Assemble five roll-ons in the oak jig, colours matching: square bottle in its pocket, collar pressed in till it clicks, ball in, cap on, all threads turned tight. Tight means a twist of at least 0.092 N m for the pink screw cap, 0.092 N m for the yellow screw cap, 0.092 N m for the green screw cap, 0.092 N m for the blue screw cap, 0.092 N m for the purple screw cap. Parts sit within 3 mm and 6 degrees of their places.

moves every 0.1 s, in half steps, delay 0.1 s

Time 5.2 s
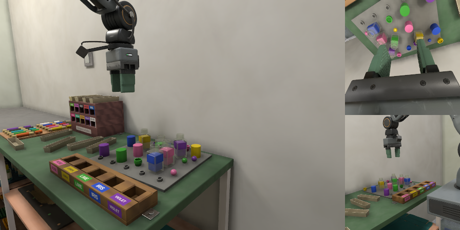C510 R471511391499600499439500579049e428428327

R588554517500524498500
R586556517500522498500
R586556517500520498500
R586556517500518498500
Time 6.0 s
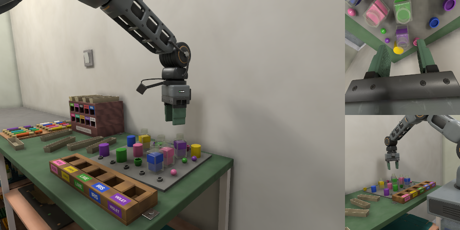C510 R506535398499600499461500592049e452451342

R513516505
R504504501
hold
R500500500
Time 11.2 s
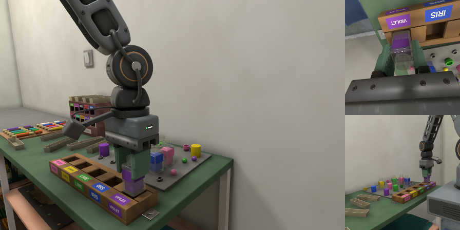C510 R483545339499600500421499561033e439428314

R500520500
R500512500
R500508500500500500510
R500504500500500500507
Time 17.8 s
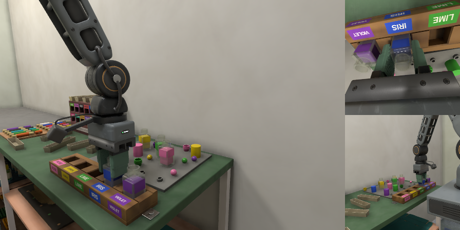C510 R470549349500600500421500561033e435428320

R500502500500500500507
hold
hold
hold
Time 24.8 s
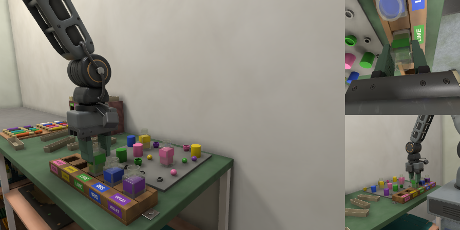C510 R456546359500600500439500421033e427426322

R500522500500500500500
R500512500
R500506500500500500510
R500504500500500500507
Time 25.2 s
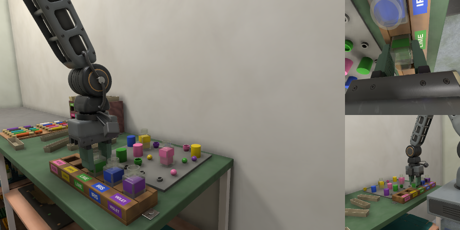C510 R456550359500600500439500421033e429427324

hold
hold
hold
hold
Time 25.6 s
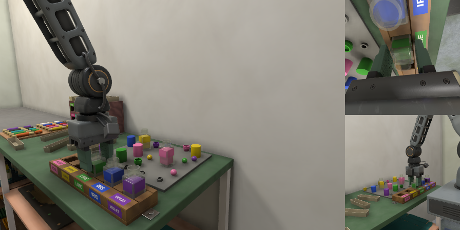C510 R456550359500600500439500421040e429428324

hold
hold
R500468500500508500509
R503438507500520500500
R512430533500542500500
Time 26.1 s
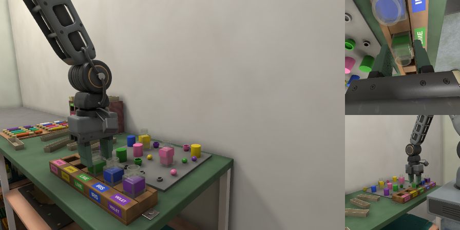C510 R456543360500600500433500426045e426425320

R524440564498564500500
R532458586498578502500
R536478597500586500500
R539492601500592500500
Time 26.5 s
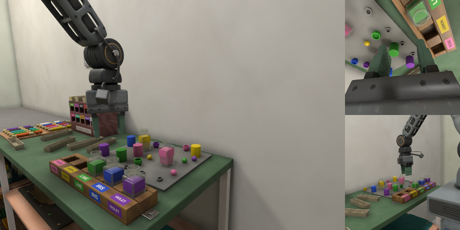C510 R463533377500600499404500473049e427427325

R537498601500592500500
R537502601502592500500
R537506601502592498500
R536508599500588498500
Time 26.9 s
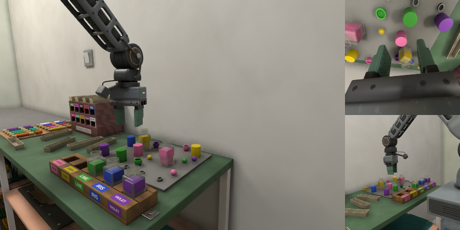C510 R471533400500600499409500541049e434437339

R533510592500582500500
R525516568502566500500
R516518542502550500500
R508510520500528500500
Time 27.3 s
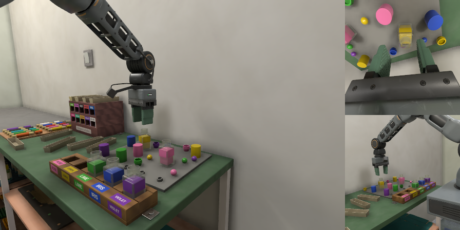C510 R476536415499600499441500581049e439448350

hold
hold
R500500498502500498500
hold
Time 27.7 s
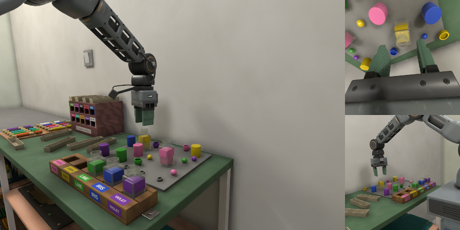C510 R477537416500600499444501583049e439449350

hold
R498520500
R498542500
R500556500
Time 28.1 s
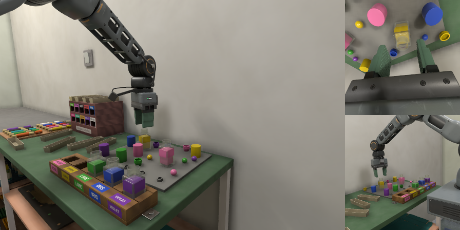C510 R476541416500600499444500583049e440451351

R500556500
R500538500
R500516500
R500504498
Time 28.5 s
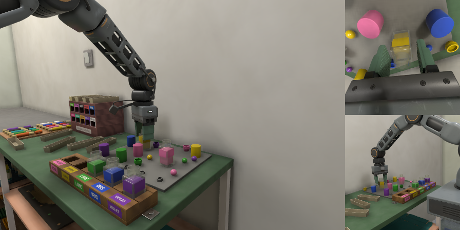C510 R476550416500600499444500583049e441455354

hold
R500500500
R500500500500500500460
R500500500500500500460
R500500500500500500460
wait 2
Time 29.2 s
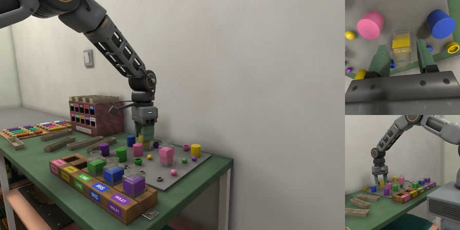C510 R477550416500600499444500583044e441455354

R500500500500500500460
hold
hold
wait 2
R500470500
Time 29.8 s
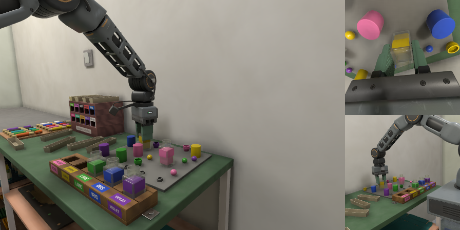C510 R476550416500600499444500583033e441455354

R497440495
R481430474500496500500
R463440450500490500500
R450462431500486500500
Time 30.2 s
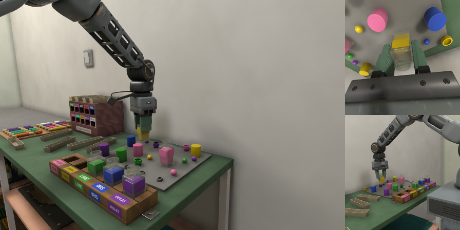C510 R474539412500600500442500582033e437444347

R440484419500484502500
R437498414498482502500
R437504414498480500500
R437506414500480500500
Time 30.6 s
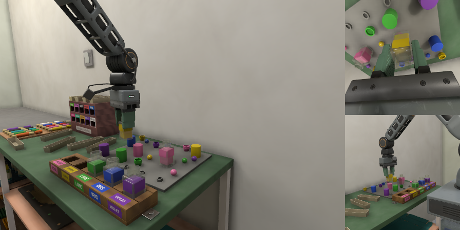C510 R461536394500600499432500574033e429432334

R439508417500480500500
R440510419498482500500
R444512424498486502500
R458516443500492502500
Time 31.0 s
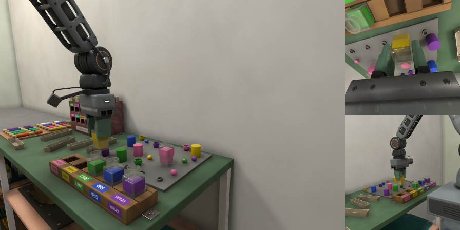C510 R448538376500600499423501563033e421425323

R476518467500496500500
R491510486
hold
hold
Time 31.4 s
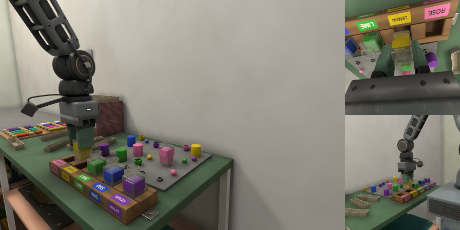C510 R443541369500600499421501561033e420424322

hold
R500510502
R500522502
R500528502
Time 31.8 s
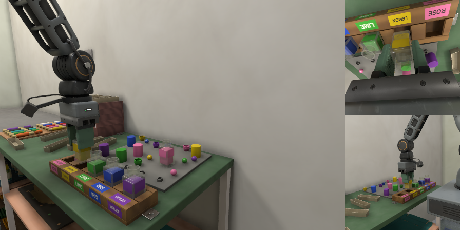C510 R443542370500600499421501561033e421425324

R500528500
R500524500
R500520500
R500512500
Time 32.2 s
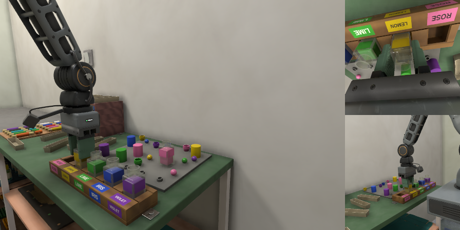C510 R443548370500600499421501561033e423428328

R500508500500500500510
R500502500500500500507
hold
hold
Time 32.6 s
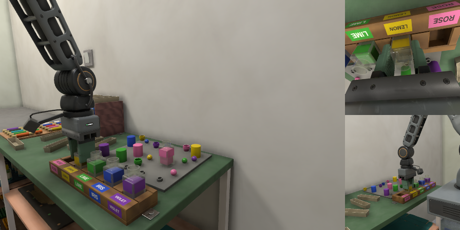C510 R443550370500600499421500561034e424428329

hold
hold
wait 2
R500474498500500500509
R506446501
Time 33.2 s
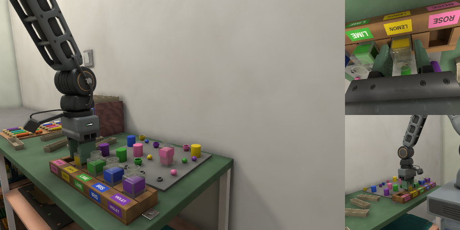C510 R443548370500600499421501561040e423427327

R535440507
R566450515500498502500
R588466521
R593482522
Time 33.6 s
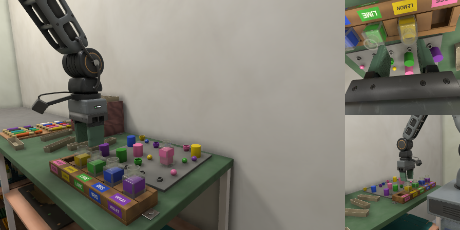C510 R453537372499600499420500561049e425426323

R597490523
R599494523500498498500
R597498523
R597500523
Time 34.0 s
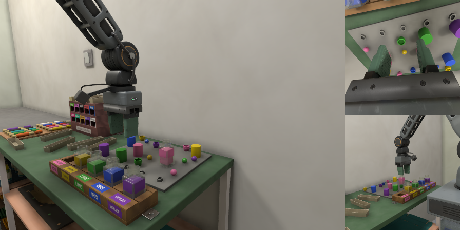C510 R474535377499600499420500560049e435431328

R593502522
R586504519
R562510514
R539514510
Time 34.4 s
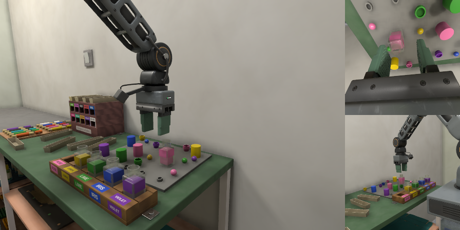C510 R494536382499600499420500560049e445439333

R517510505
hold
hold
hold
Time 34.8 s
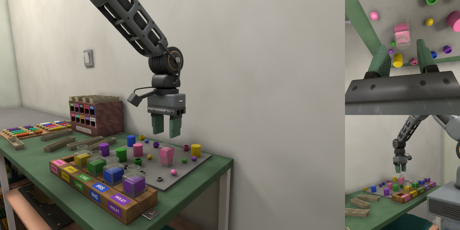C510 R497537383499600499420500560049e447440334

R498520500
R498540500
R498552500
R498552500
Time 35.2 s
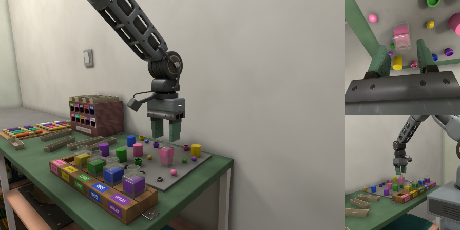C510 R497543383500600499420500560049e449443336

R498536500
R500518500
hold
hold
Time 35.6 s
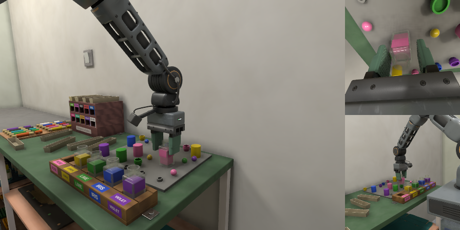C510 R497550383499600499420500560049e450446337

R500498500500502500460
R500500500500500500460
R500500500500500500460
hold
hold
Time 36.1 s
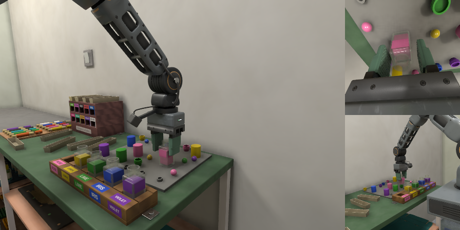C510 R497550383500600499420500560045e450446337

R500500500500500500460
hold
hold
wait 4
R492472498
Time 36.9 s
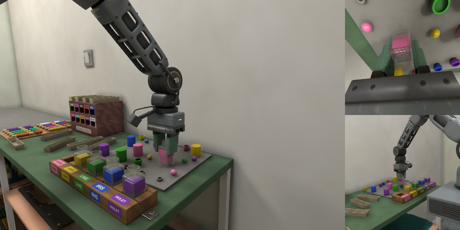C510 R497550383500600499420500560033e450446337

R478448498
R445442497
R415452498
R401458497
